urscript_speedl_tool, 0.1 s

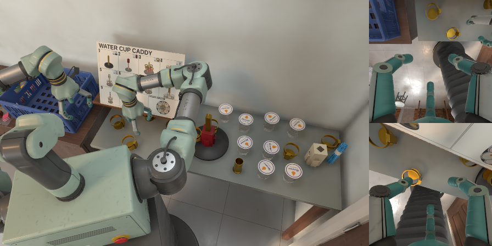R -273 913 651, 0 100 0, 89 0 -46, 81, tips 0 -49 146, 42 24 146, -42 24 147. L -482 749 626, 0 100 0, 98 0 22, 82, tips 0 49 146, 42 -24 147, -42 -25 146. Base. Camera 1859, -6 82 57, 100 7 0

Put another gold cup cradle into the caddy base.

speedl(in_tool([-0.098, -0.136, 0.177, 0.00, -0.06, -0.54]), a=5) # right
rq_move(109) # right
set_thumb([0.000, 0.000, 0.000]) # right
set_index([0.000, 0.000, 0.000]) # right
set_middle([0.000, 0.000, 0.000]) # right
speedl(in_tool([0.000, 0.000, 0.000, 0.00, 0.00, 0.00]), a=5) # left
rq_move(108) # left
set_thumb([0.000, 0.000, 0.000]) # left
set_index([0.000, 0.000, 0.000]) # left
set_middle([0.000, 0.000, 0.000]) # left
set_base([0.000, 0.000, 0.00])
